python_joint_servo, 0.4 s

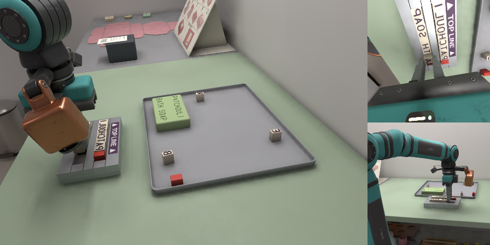R joints 7 -13 118 0 75 69, 510 -56 59, 0 0 -100, 97 24 0, 19. Camera 769 -464 349, -10 85 -52, 99 7 -8
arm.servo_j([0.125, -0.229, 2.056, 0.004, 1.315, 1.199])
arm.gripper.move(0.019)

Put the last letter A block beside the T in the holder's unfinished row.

arm.servo_j([0.121, -0.225, 2.083, 0.004, 1.284, 1.203])
arm.gripper.move(0.000)
